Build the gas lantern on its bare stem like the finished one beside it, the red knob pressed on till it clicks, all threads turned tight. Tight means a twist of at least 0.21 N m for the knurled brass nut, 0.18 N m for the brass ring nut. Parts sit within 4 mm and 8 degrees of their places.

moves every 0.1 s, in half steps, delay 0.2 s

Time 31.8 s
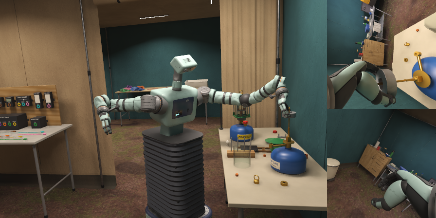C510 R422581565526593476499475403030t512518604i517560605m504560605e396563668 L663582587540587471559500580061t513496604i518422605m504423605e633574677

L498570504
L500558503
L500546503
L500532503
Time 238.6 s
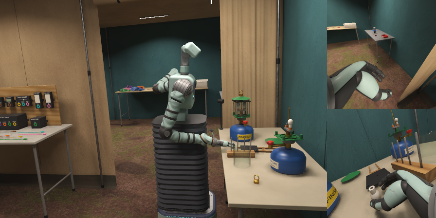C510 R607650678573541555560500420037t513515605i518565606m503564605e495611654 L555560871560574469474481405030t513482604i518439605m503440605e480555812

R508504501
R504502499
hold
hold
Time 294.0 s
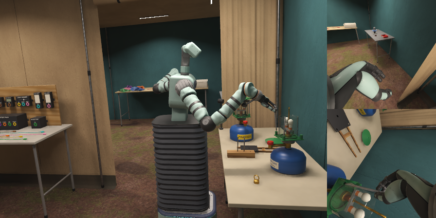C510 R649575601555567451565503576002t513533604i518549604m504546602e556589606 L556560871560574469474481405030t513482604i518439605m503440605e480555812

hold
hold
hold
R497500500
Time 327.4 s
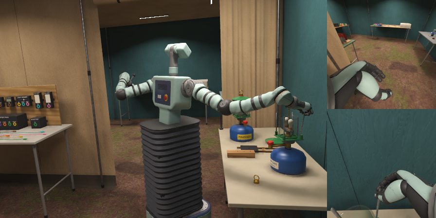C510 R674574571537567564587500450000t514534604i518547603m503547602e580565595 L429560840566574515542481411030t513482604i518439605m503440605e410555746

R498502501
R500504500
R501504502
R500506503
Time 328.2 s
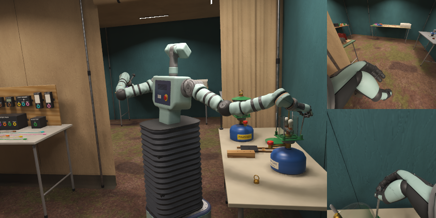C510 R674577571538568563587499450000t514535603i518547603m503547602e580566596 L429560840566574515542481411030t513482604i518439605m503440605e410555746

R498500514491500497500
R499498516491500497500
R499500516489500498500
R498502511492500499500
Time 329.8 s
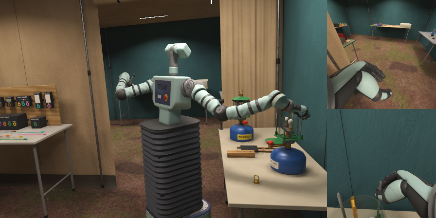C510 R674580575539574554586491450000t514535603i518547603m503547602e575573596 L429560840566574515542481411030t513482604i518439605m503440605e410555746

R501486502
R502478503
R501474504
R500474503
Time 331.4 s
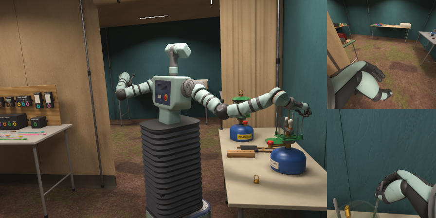C510 R674578573540575552586488451000t514535603i518547603m503547602e576570596 L429560840566574515542481411030t513482604i518439605m503440605e410555746

R501498502499500498500
hold
hold
hold
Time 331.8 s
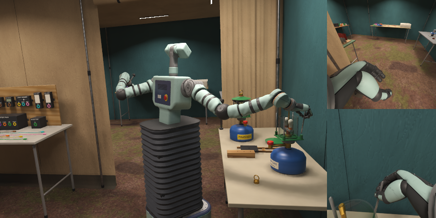C510 R675578572541575552586487451000t514535603i518547603m503547602e577571596 L429560840566574515542481411030t513482604i518439605m503440605e410555746

R500502503
R500506503
R500506503
R500506503
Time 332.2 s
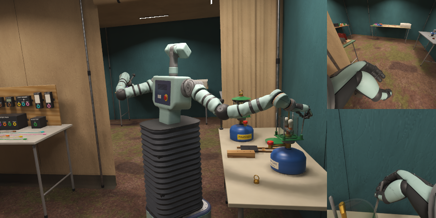C510 R675579572541575552586487451000t514535603i518547603m503547602e576571596 L429560840566574515542481411030t513482604i518439605m503440605e410555746

R500506503
R500506503
R499504506494500499500
R498502511491500497500
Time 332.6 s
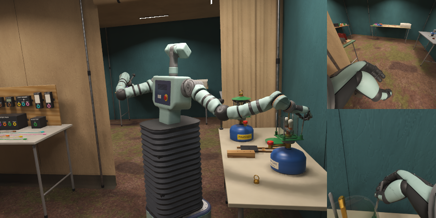C510 R674581572541575552586488451000t514535603i518547603m503547602e576572596 L429560840566574515542481411030t513482604i518439605m503440605e410555746

R495500513489500495500
R495498513488500494500e487522506
R495498513488500494500
R497502509492498496500
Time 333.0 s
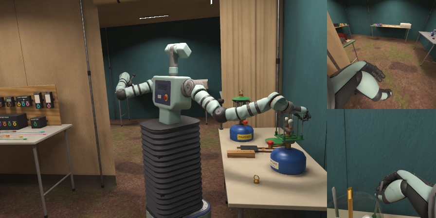C510 R674582574544577546585481452000t514535603i518547603m503547602e573576597 L429559840566574515542481411030t513482604i518439605m503440605e410555746

R499508506
R501494504500500500500
hold
hold
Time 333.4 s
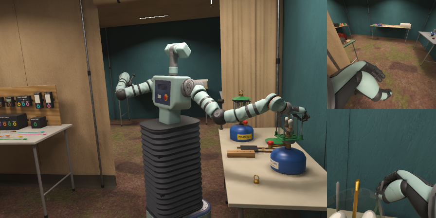C510 R673583575545578544585478453000t514536603i518547603m503547602e572578597 L429559840566574515542481411030t513482604i518439605m503440605e410555746

hold
Rt500501500
hold
R501498504
R502502506498500501500
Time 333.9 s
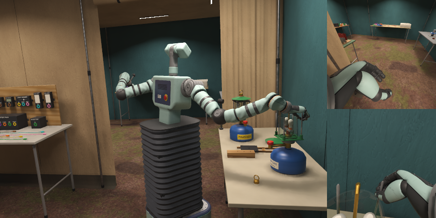C510 R673582575545578544585477453000t514535603i518547603m503547602e572578597 L429560840566574515542481411030t513482604i518439605m503440605e410555746

R502504506
R503508508
R503510508499500498500
R502508506
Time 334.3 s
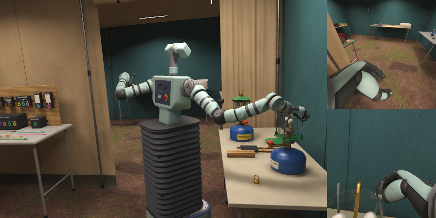C510 R673583575544578543585478453000t514536603i518547603m503547602e572578598 L429560840566574515542481411030t513482604i518439605m503440605e410555746

R501506504
R501504504
hold
hold
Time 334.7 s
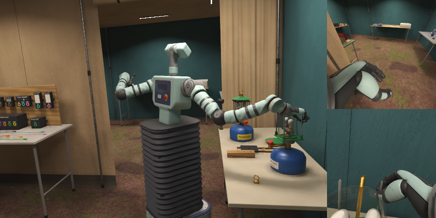C510 R674585576545578543585477453000t514536604i518547603m503547602e572580599 L429560840566574515542481411030t513482604i518439605m503440605e410555746

hold
R503498500499490498500
R504498499499482498500
R504500499500478500500
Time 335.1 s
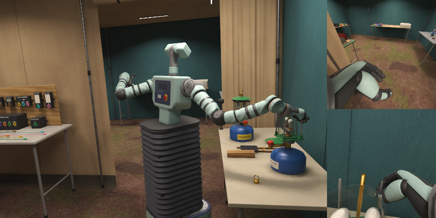C510 R674586576545578544586477454000t514535604i518547603m503547602e573579599 L429560840566574515542481411030t513482604i518439605m503440605e410555746

R504498499498474501500
R503498500498472501500
R503498500500474500500
R503496500500476500500
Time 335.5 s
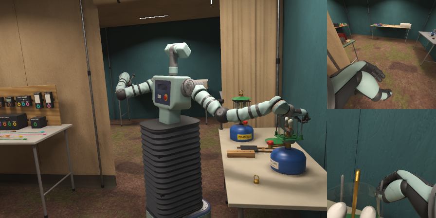C510 R674586576536578551593476471000t514535604i518547603m503547602e579573599 L429560840566574515542481411030t513482604i518439605m503440605e410555746

R504496502498478501500
R504496502498482501500
R501496502500488500500
R501496502500492500500
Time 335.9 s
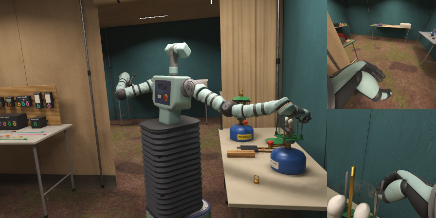C510 R674586576526578556596476488000t514535604i518547603m503546602e588564600 L429560840566574515542481411030t513482604i518439605m503440605e410555746

hold
R500496503
Rt500501500
hold
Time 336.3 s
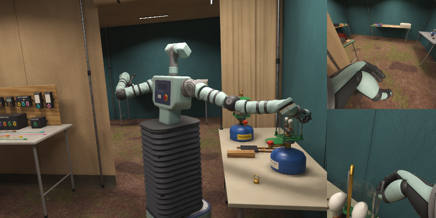C510 R674586576523578558597476493000t514535604i518547603m503546602e590561601 L429560840566574515542481411030t513482604i518439605m503440605e410555746

hold
Rt500497501i500502501m500501500
hold
Ri500502501
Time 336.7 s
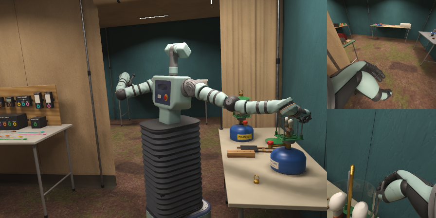C510 R674586576523578558597476493000t514535604i518547603m503546602e590561601 L429560840566574515542481411030t513482604i518439605m503440605e410555746

Rt499498500i500502501m500502501
Ri500502501m500502501
Ri500502501m500502501
Ri500502501m500502501
Rm500502501
hold
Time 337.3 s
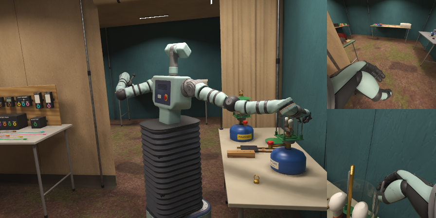C510 R674586576523578558597476493007t513532604i518552606m503550603e590561601 L429560840566574515542481411030t513482604i518439605m503440605e410555746

Ri500501500
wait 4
R500496500
hold
hold
hold
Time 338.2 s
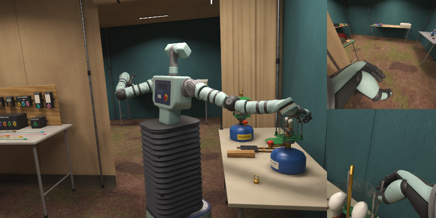C510 R674586575523578558597476493007t513532604i518552606m503551603e590560601 L429560840566574515542481411030t513482604i518439605m503440605e410555746

R498490504
R498482504500498500500
R498474504
R500468503
R500462503
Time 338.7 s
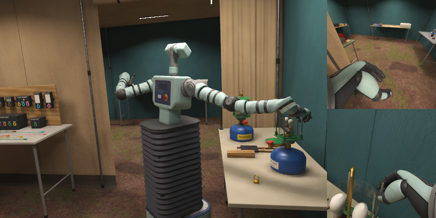C510 R674584576523578558597476494007t513532604i518552606m503551603e590560600 L429559840566574515542481411030t513482604i518439605m503440605e410555746

R500460503
R500468503
R500476503
R501486502
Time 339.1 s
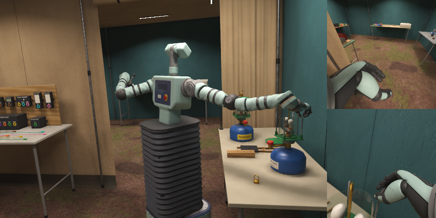C510 R674576576523578558597476494007t513532604i518552606m503551603e590557599 L429560840566574515542481411030t513482604i518439605m503440605e410555746

R501492502
hold
hold
R502478510t500494500m500502502
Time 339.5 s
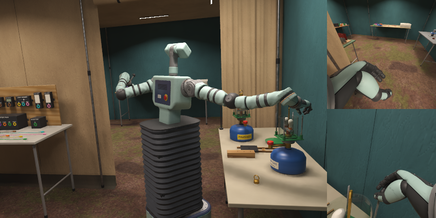C510 R674574576523578558597476494007t513532604i518552606m503551603e590557599 L429560840566574515542481411030t513482604i518439605m503440605e410555746

R506458523t500488500i500506500m500508502
R515448543497498509500t500484500i500512500m500513501
R521444566494494519500t500484500i500514500m500515500
R518458590490490524500
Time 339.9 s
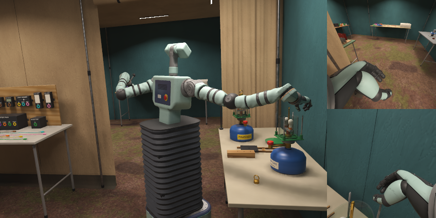C510 R676567580520579557598479495023t513522605i518558606m503558605e590556599 L429559840566574515542481411030t513482604i518439605m503440605e410555746

R509484604489488527500
R494516604488486528500
R480546597486484529500
R471564588485484530500
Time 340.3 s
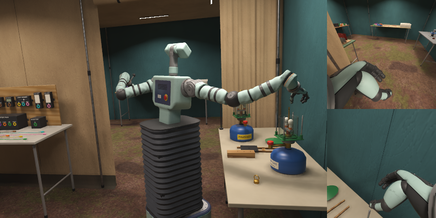C510 R677565601499586550600499504043t513512604i518567606m503568605e591555600 L430560840566574515542481411030t513482604i518439605m503440605e410555746

R467572582485482530500
R464576578483482529500
R463576577481482528500
R463576577481480525500
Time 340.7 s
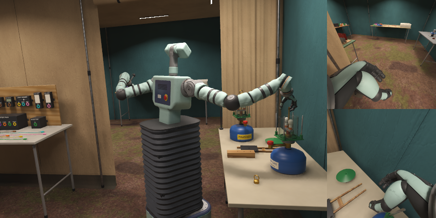C510 R669580619474589537596522515044t513511604i518567606m503568605e590560600 L429560840566574515542481411030t513482604i518439605m503440605e410555746

R463578577482478523500e509524516
R464578578480478521500e512528521
R466576580480478516500e517528525
R467574582480478514500e518532529
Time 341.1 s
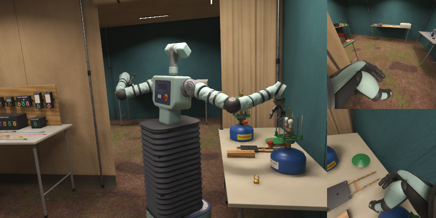C510 R660598635454587517588542524044t513511604i518567606m503568605e591565603 L429560840566574515542481411030t513482604i518439605m503440605e410555746

R468572583481478511500e520534535
R468572583484478509500e519540541
R469570585485478506500
R470570587485478503500
